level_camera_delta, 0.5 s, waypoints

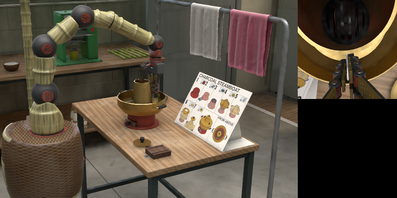R 35 696 2187, -1 100 -1, -64 0 77, 2. Base. Camera 1620, 0 31 95, 100 0 0

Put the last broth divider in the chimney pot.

R500503500500500500531 B500500500
